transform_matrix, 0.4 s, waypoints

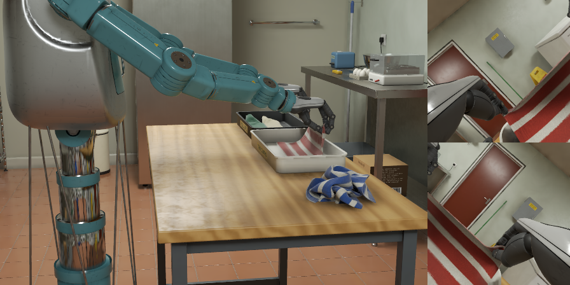R 700 -139 107, 48 8 -88, 87 9 48, 0, tips 13 45 122, 17 54 125, 4 54 124. L 717 138 107, 48 -8 -87, -87 12 -48, 0, tips 9 -51 121, 20 -39 121, 4 -56 128. Base. Camera 177 -1777 437, 12 97 -21, 99 -13 -1
right matrix: -0.114 0.871 0.478 0.700 0.993 0.087 0.079 -0.139 0.027 0.483 -0.875 0.107; gripper: 0.000; thumb: 0.013 0.045 0.122; index: 0.017 0.054 0.125; middle: 0.004 0.054 0.124
left matrix: -0.145 -0.867 0.477 0.717 -0.989 0.120 -0.083 0.138 0.015 -0.484 -0.875 0.107; gripper: 0.000; thumb: 0.009 -0.051 0.121; index: 0.020 -0.039 0.121; middle: 0.004 -0.056 0.128
base: 0.000 0.000 0.000

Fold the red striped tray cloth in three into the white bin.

right matrix: -0.106 0.876 0.471 0.714 0.994 0.079 0.075 -0.140 0.029 0.476 -0.879 0.093; thumb: 0.018 0.063 0.113; index: 0.020 0.037 0.117; middle: 0.004 0.048 0.121
left matrix: -0.147 -0.874 0.464 0.730 -0.989 0.122 -0.084 0.137 0.017 -0.471 -0.882 0.094; thumb: 0.018 -0.070 0.112; index: 0.019 -0.031 0.117; middle: 0.005 -0.042 0.120
